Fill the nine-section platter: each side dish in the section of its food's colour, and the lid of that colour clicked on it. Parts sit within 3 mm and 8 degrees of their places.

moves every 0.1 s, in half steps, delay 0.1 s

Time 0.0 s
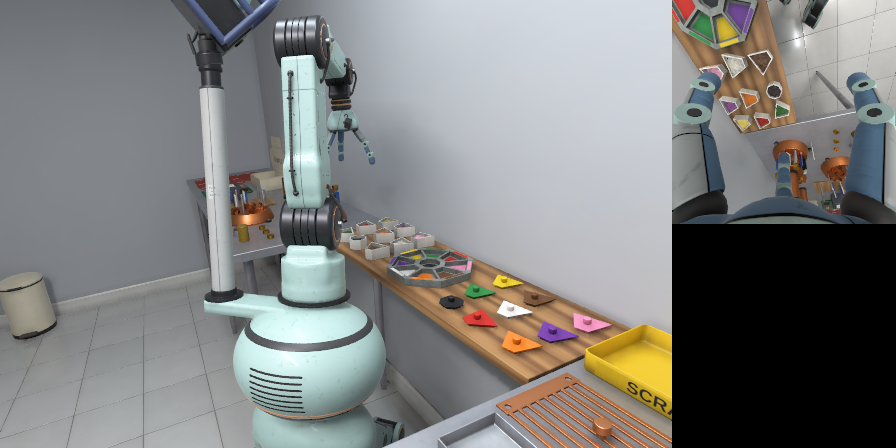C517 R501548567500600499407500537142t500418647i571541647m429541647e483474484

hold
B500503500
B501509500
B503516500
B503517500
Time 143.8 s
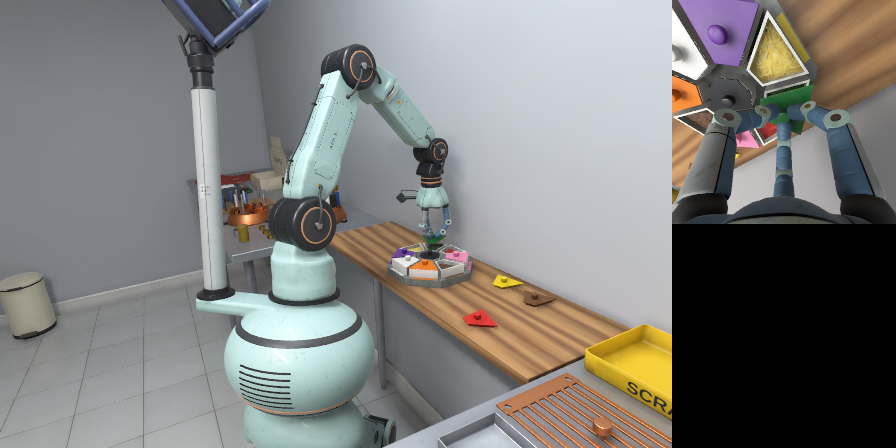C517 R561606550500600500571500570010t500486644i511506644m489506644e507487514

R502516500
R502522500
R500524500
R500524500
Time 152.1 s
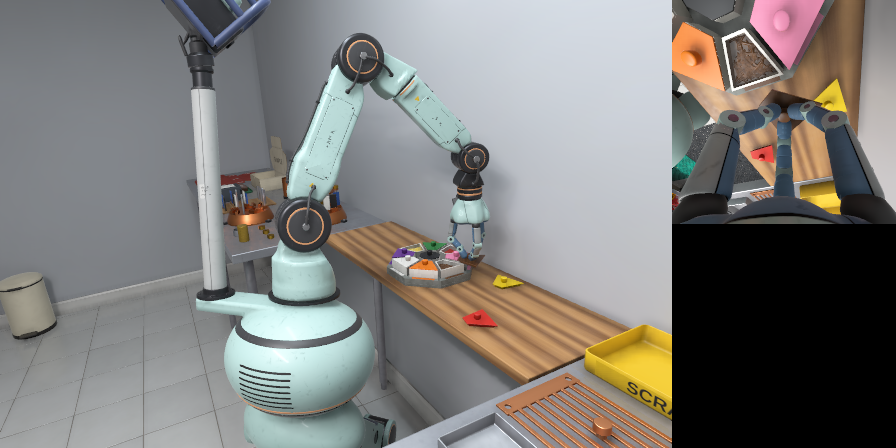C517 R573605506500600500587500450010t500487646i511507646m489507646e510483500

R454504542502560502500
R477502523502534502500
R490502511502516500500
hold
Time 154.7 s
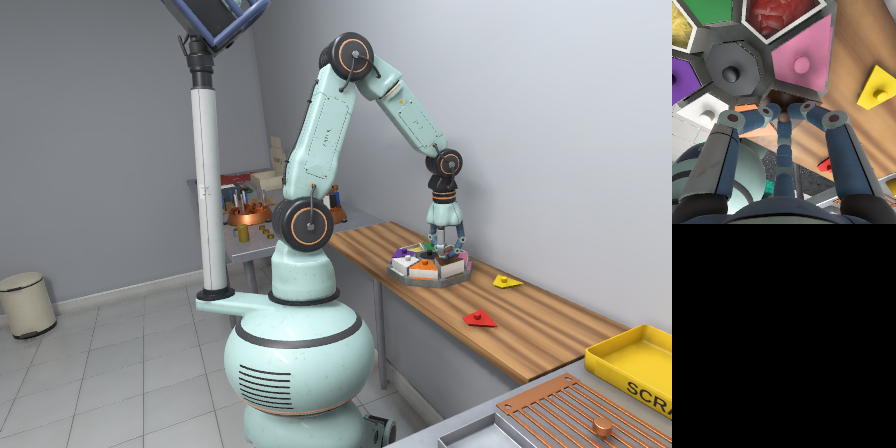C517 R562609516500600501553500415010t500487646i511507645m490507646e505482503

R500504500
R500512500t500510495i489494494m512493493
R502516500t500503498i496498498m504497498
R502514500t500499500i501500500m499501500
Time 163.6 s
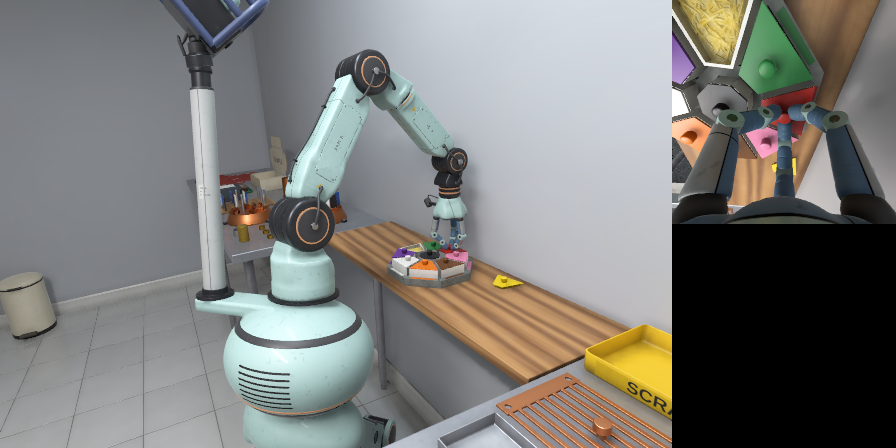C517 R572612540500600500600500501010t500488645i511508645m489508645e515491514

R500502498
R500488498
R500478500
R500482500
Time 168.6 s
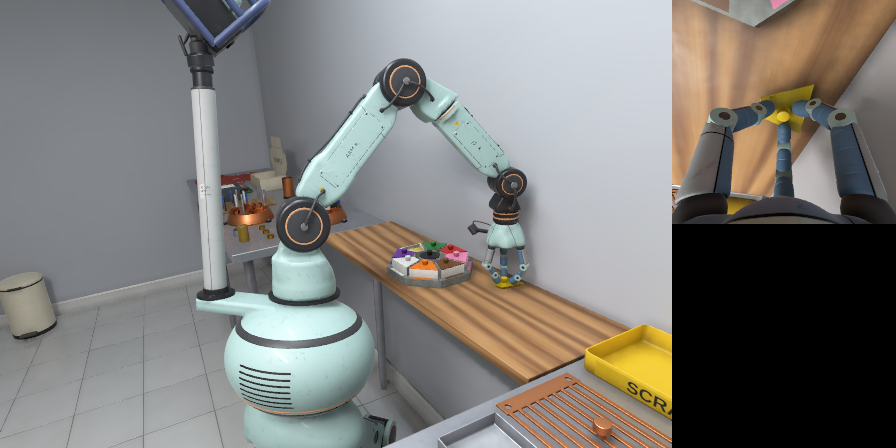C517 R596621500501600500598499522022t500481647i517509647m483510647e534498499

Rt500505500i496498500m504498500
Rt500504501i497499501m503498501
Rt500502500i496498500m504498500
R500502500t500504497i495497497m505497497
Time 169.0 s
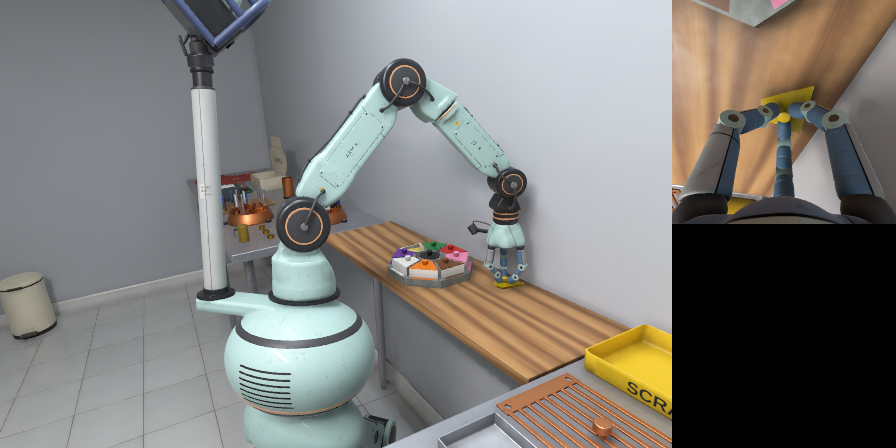C517 R596621500501600500598499522013t500486648i512507647m487507647e533498499

Rt500509495i489493493m511493493
Rt500514492i484491489m516491489
Rt500513493
Ri485492491
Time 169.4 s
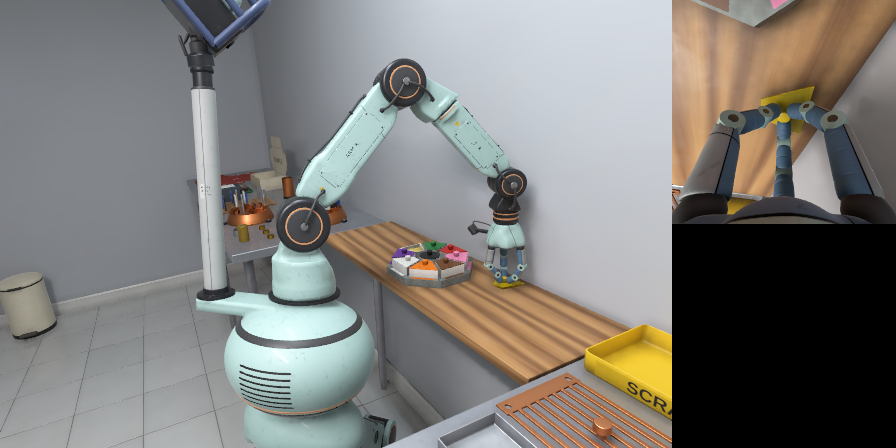C517 R596621500501600500598500522010t500487646i511506646m488507646e534498499

Rt500512494i486492491
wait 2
R500492500
R500482502
R500462502
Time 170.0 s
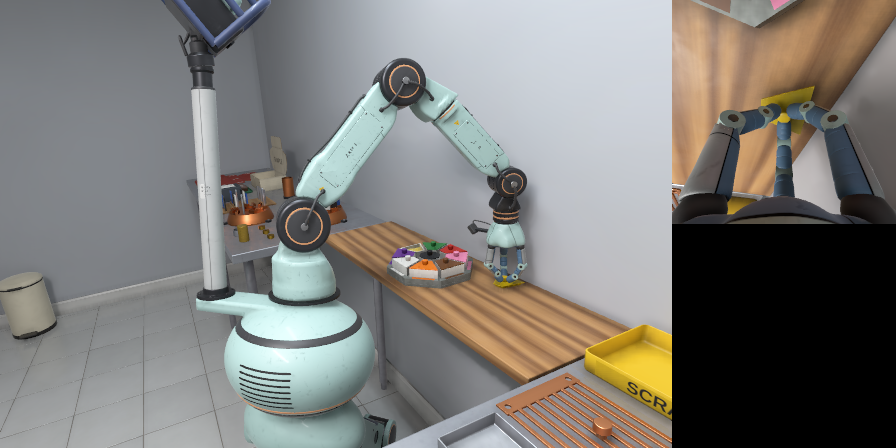C517 R596619500500600500598500522010t500487646i511506646m489507646e533498499

R495444505500496500500
R479438519500484500500
R462438539500470500500
R443458561500454502500
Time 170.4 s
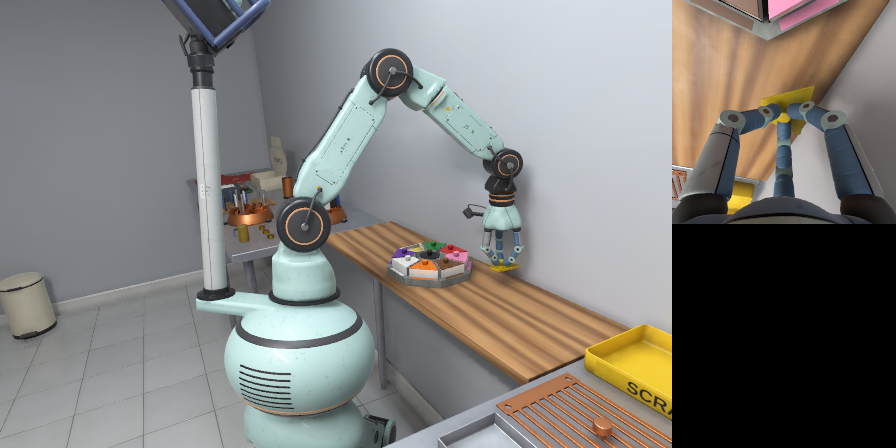C517 R592607505501600500594499534010t500487646i511506646m489507646e523491500

R427480577500440502500
R420494582500434500500
R417498585500432500500
R417500587500432502500
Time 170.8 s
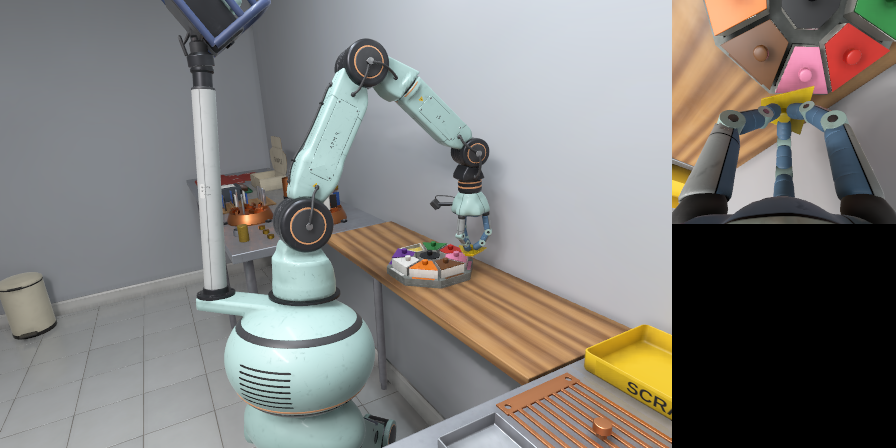C517 R575604522501600500567499574010t500487646i511506646m489507646e511485505

R418500583500434502500
R417500585500432502500
R420500582502434502500
R427500573502442500500
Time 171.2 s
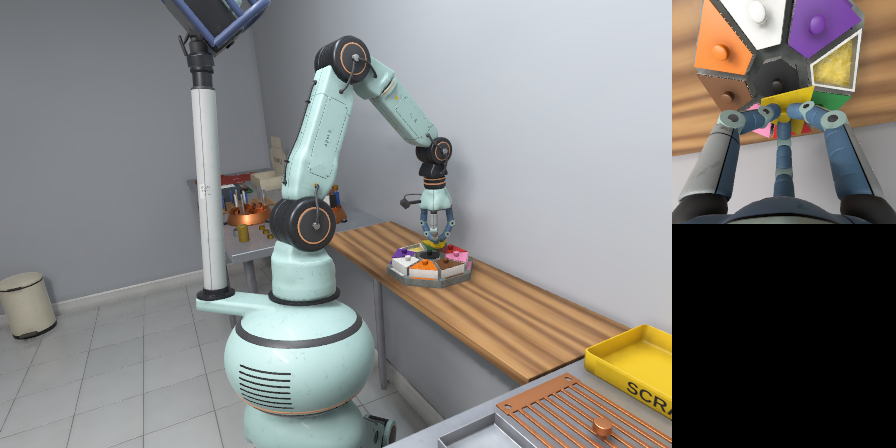C517 R557604540501600499523500597010t500487646i511506646m489507646e501483509

R439504560502452500500
R464510537502470502500
R486514516500486502500
R497510506
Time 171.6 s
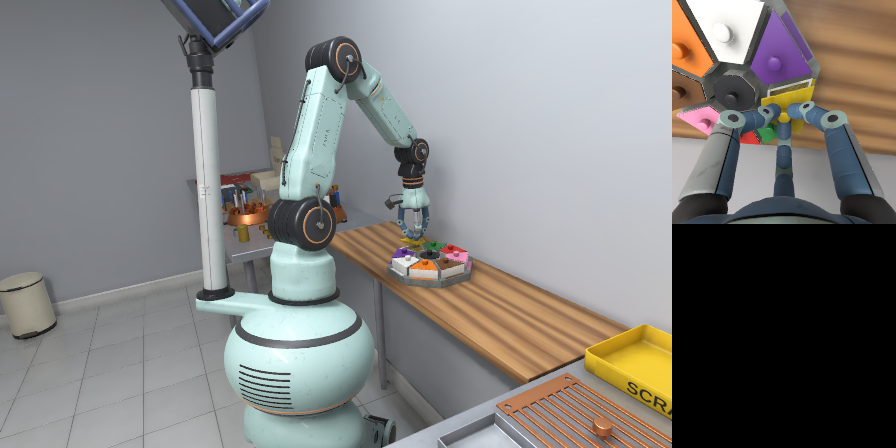C517 R548606549501600500498500600010t500487646i511506646m489507646e498483511

Ri485492491m514491491
hold
hold
R500506500502502500500
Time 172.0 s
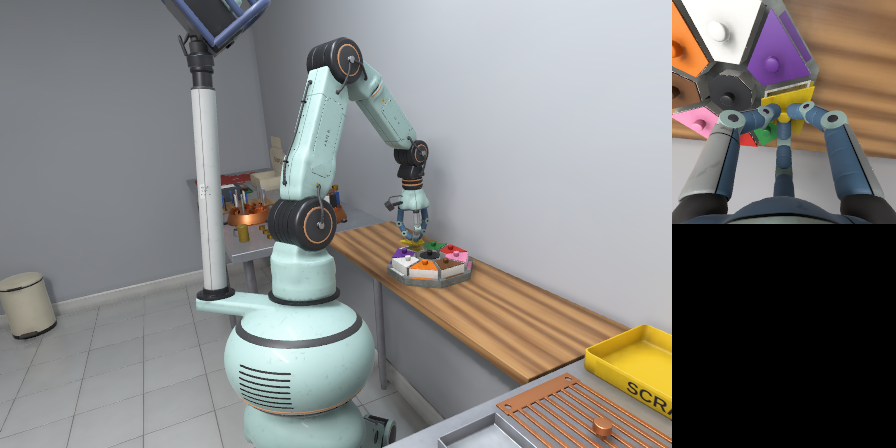C517 R548606549501600500498500600010t500487646i511506646m488507646e499483511

R502512500
R502520500500502500500
R500528502
R498530502
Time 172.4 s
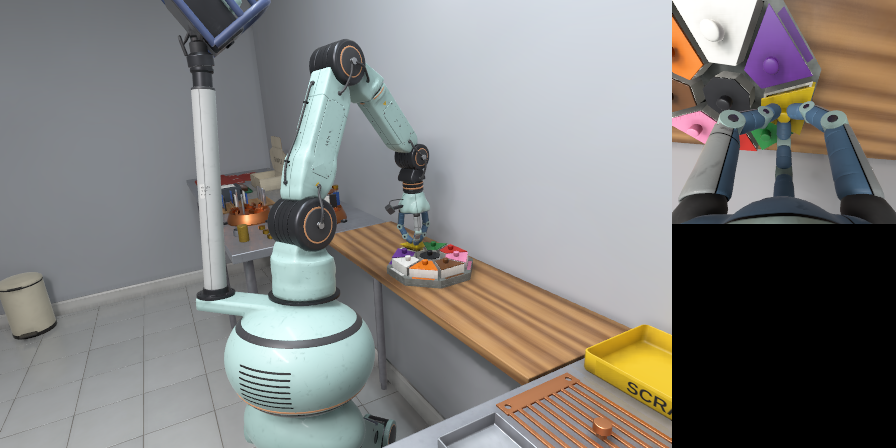C517 R548610549500600500499500600010t500487646i511506646m488507646e500484513

R500530500
R500526498
R500530500
hold
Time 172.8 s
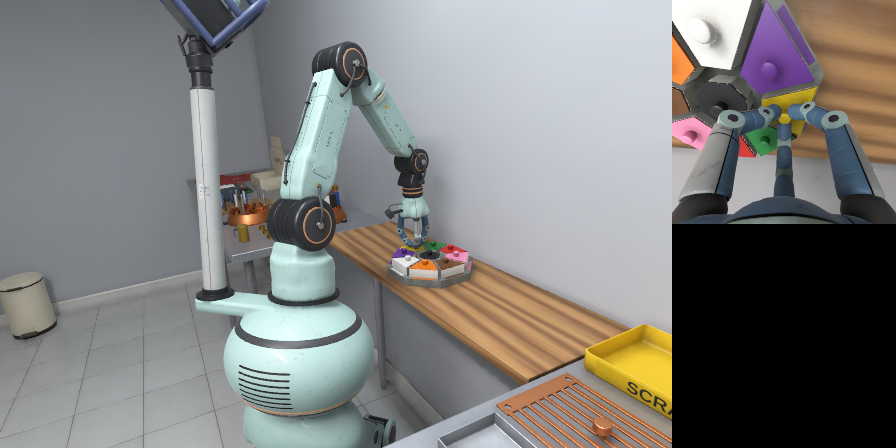C517 R548612549501600500499500600010t500488645i511507645m488507645e502485514

hold
R500516500
R500502500
R500490500
R500480500
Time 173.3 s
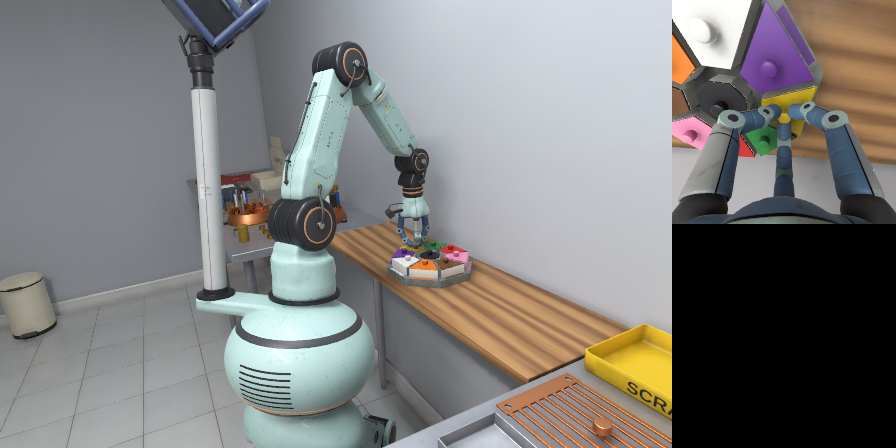C517 R548612549500600500499500600010t500488646i511507645m488507645e502485514

R500482500
hold
hold
R500498500
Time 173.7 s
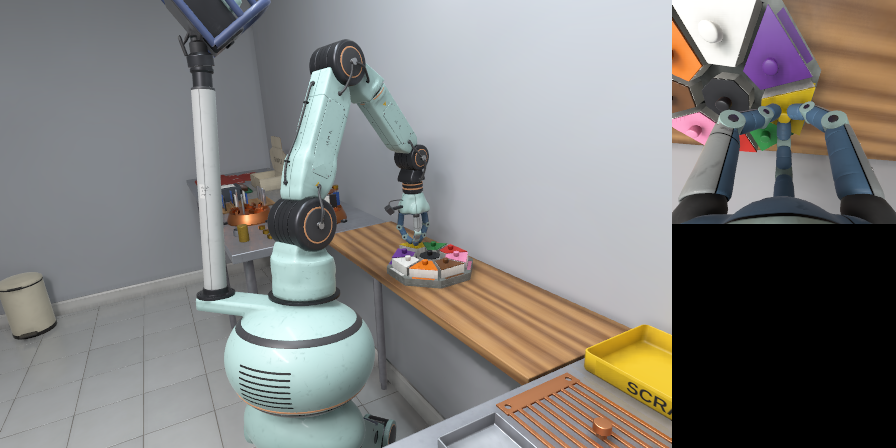C517 R548609549500600500499500600010t500488646i511507645m488507646e501484513

R500498500
hold
hold
R500504500
R500510500t500510495i489493493m512493493
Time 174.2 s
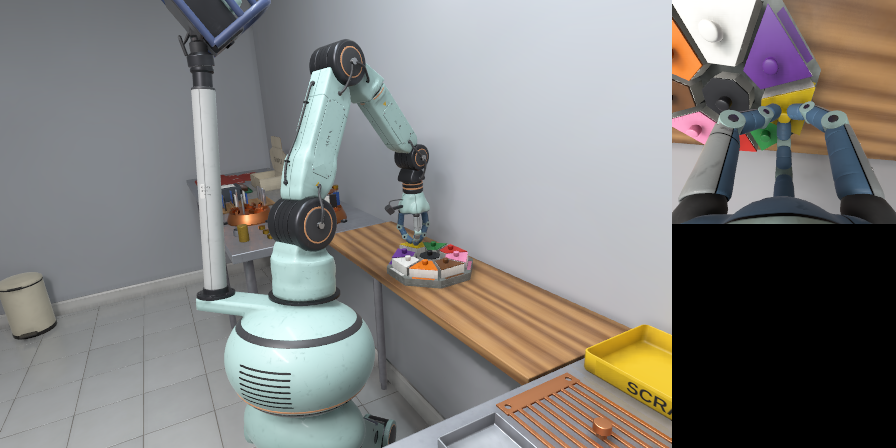C517 R548609549501600500499500600010t500488646i511507645m488507646e500484513

R500514500t500504498i496497498m505497498
R500514500t500499500i501500500m499500500
R500508500t500497500i502501500m497501500
Rt500495500i504503500m496502500
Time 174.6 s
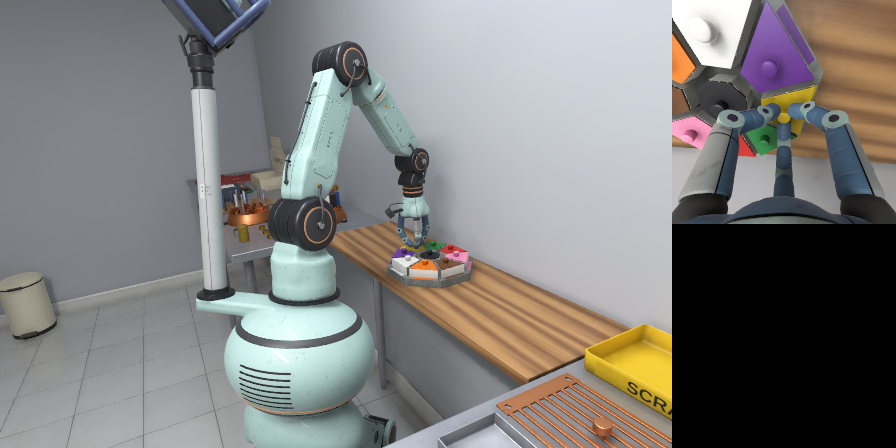C517 R548612549500600500499500600012t500486646i512507646m487507646e502485514

hold
Ri502502500m499501500
Rt500498500
Rt500494500i503501500m498502500
R500494500t500493500i504502500m497502500
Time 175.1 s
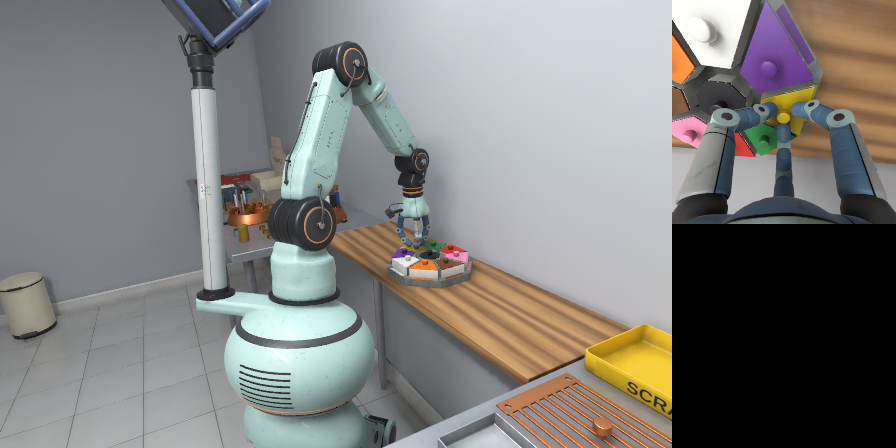C517 R548612550500600500499500600020t500483646i515509646m484509646e502485514

R500482500t500492501i505503501m495503501
R500456500t500485501i515508501m486508501
R498430500t500486501i514508501m486508501
R490414497t500490500m489506500
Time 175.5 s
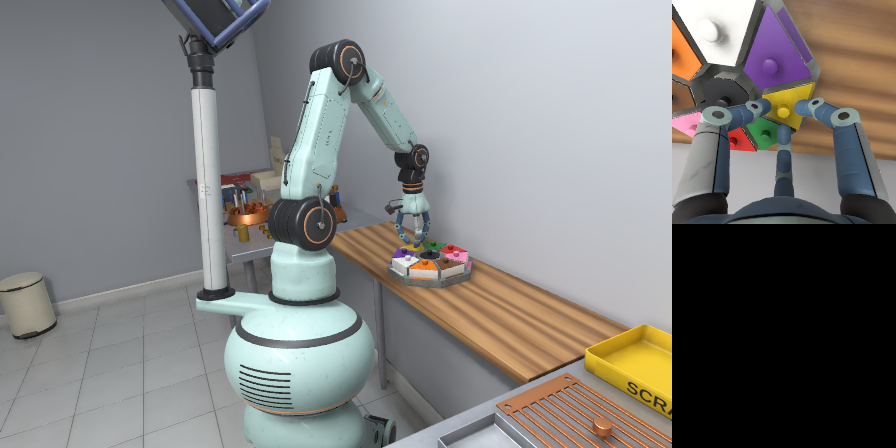C517 R548607550501600500499500600036t500472646i521513646m478513647e499483512

R483412492
R473412488i502501500
R470420486
R477440491
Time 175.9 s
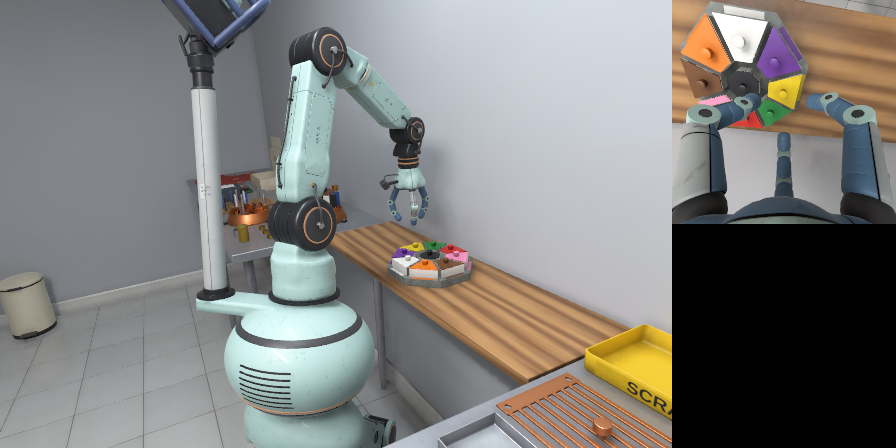C517 R544588548501600501499499600059t500462647i532519647m468518647e488478502

R488466496
R496488499
hold
R500500500
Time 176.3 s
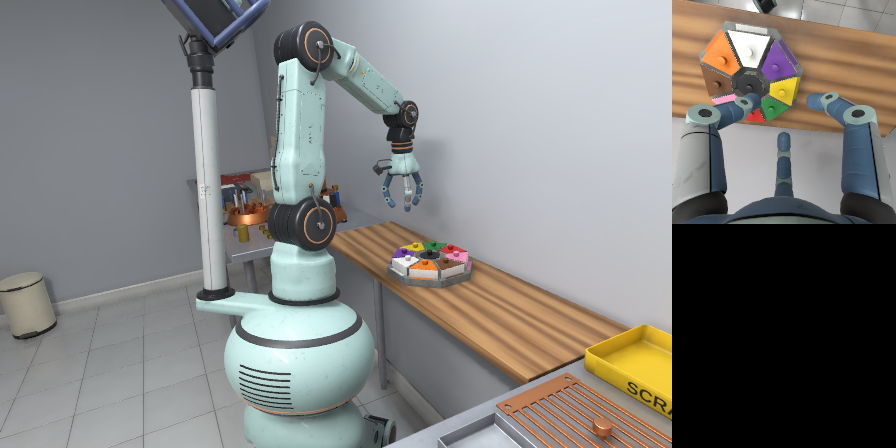C517 R541580546501600500499500600059t500462646i532519647m468519647e483476497

hold
hold
hold
hold
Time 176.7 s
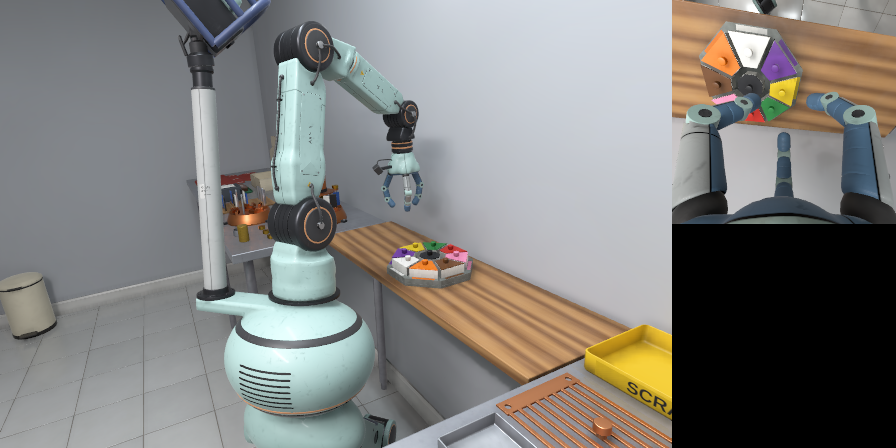C517 R541579546501600500499500600059t500462646i532519647m468519647e483476497

hold
hold
hold
hold
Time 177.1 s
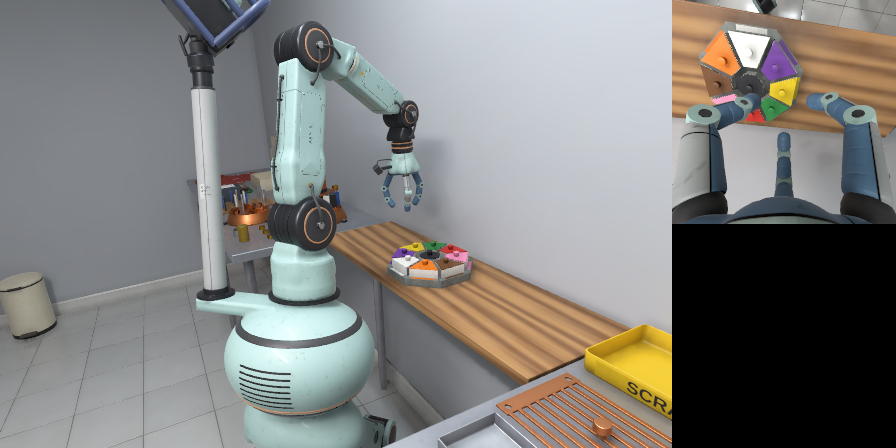C517 R541579546500600500499500600059t500462646i532519647m468519647e483476497

done
